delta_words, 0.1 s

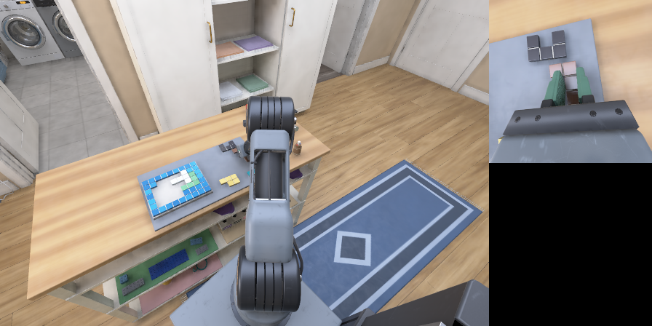R -8 674 699, -35 70 62, 87 0 49, 22. Base. Camera 1514, 0 74 67, 100 0 0

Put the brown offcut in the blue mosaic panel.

R left 5 up 23 near 4 ccw 2 close 10 B500500500
